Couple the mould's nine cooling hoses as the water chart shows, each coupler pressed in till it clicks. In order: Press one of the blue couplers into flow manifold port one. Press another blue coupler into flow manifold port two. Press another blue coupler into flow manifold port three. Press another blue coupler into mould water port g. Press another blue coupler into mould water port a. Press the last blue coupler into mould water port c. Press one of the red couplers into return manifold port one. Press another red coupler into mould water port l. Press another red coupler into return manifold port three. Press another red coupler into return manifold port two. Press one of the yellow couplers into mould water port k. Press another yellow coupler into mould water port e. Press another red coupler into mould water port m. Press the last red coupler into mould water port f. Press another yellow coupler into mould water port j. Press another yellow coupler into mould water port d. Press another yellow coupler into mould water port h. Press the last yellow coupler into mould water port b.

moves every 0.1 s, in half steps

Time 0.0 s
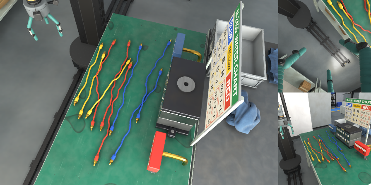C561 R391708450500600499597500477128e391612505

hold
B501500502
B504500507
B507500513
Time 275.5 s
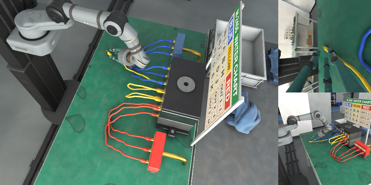C561 R472756460442557558582541540033e485665428

R469524526
R477528519
R488526510
R496522505
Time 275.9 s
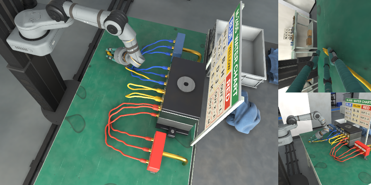C561 R467762464442557558582541541033e485667430

R501516502500502500500
R500510500
R500510500497500499490
R501510502497500499490
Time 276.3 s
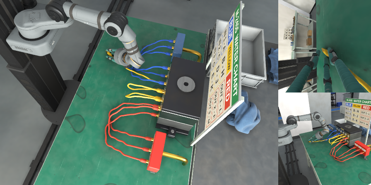C561 R467763464442557559582541541032e485669430

R501510502498500501490
R499508503500502500481
R497506499
hold
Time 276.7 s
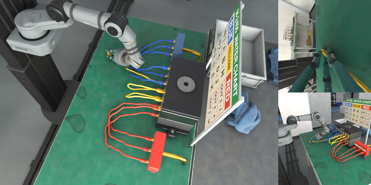C561 R468763464443557559582541540021e485669430

hold
hold
hold
hold
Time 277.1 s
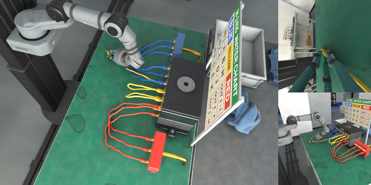C561 R467763464443557559582541540021e485669430

hold
hold
R498498501
R498488501
R503472498500504500500
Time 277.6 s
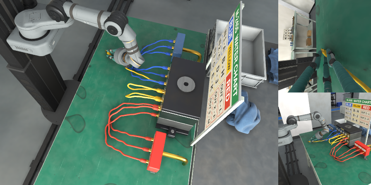C561 R467762464443558559582541540021e485667430

R509458492500510500500
R515452483501520502500e482462471
R524452478501528502500e477460460
R527458476501534502500e472466456
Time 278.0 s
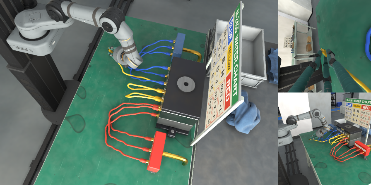C561 R471752461454558567588541525021e481659425

R530464472501536502500e474468450
R531472474503538501500e474476448
R532480473502538499500e470480455
R531482471500538500500
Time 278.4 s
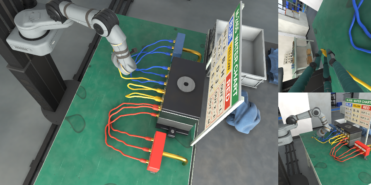C561 R478746455475557578591541500021e475653415

R530482472500536500500
R531482471500538500500
R532484473500538500500
R531484474500538500500
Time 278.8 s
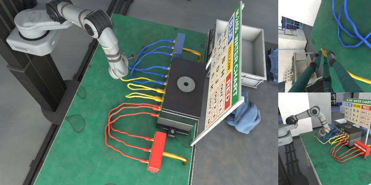C561 R485742449497558582587541474021e468648407

R531484474500536500500
R531484471500536500500
R531482471502538499500
R531482471502538499500
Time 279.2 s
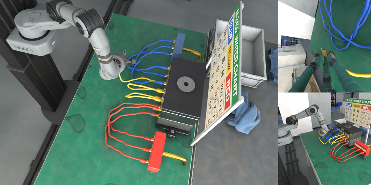C561 R492739443520557579577541451021e462643403

R531484474500536500500
R531484474500536500500
R529484475500538500500
R531482474500538500500
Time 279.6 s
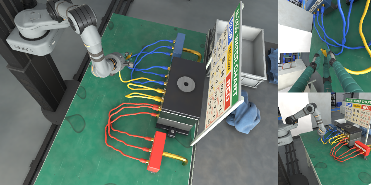C561 R498735438542557570560541431021e456639402

R530482472500538500500
R531484474500536500500
R531484474500536500500
R531484474500538500500
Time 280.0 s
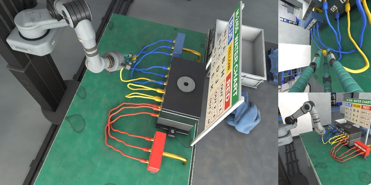C561 R505731432559557556539541417021e451634405

R530482472500538500500
R531484474500538500500
R531484474500538500500
R531484474500536500500
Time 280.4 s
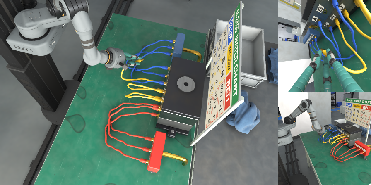C561 R512728426573557537514541410021e448630412

R531482474500536500500
R531482474500538500500
R531482474500538500500
R531484474499538498500
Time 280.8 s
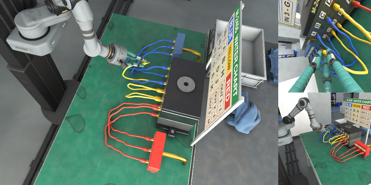C561 R519724420580557516489542410021e448626421

R531488474499538498500
R531496474500538500500
R531502474498538501500
R533508474498536501500
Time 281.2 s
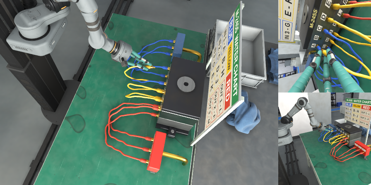C561 R525724414582557494464541416021e449626432

R534514479498532501500
R539520483500522500500
R541522486500514500500
R541522486
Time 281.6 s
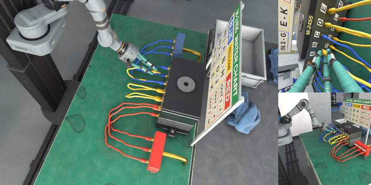C561 R534728410580558482452542423021e455631437

R537520491
R526514493
R517508497
R508504497
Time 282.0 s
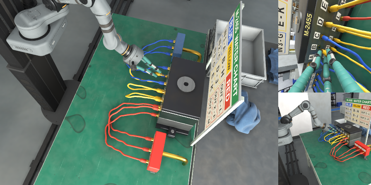C561 R539731409580558482452541422021e459635437

hold
hold
hold
R506500501
R510498501
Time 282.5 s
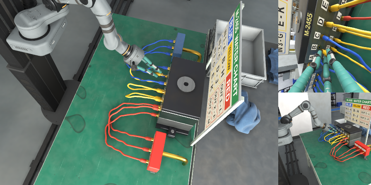C561 R540731409580558482452541422021e459635437

R515498498498500501500
R517498497
R517500497
R514500496
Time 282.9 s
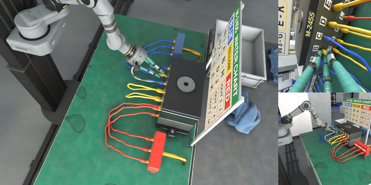C561 R543730408579558481452541422021e461636437

R511498495
R510498496
R509498499
R509498499
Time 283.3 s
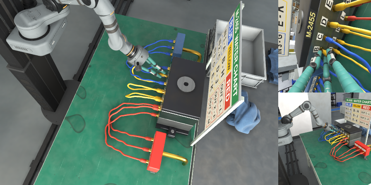C561 R544730408579558481452541422021e462636437

hold
hold
R512498497
R518498496
R525498494
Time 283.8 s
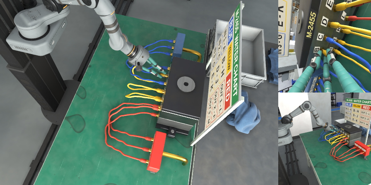C561 R545730408579559481452540422021e463636437

R525496494
R527496495
R532496494
R531496493
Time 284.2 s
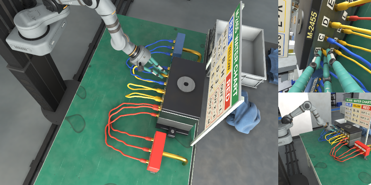C561 R547731407578560482451540423021e464636437

R526490496
hold
hold
R517492497
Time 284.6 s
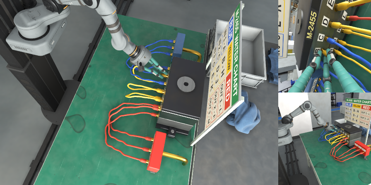C561 R547731407577561482451540423021e464636437

R509494499
R503496501
R495496503
R495498503
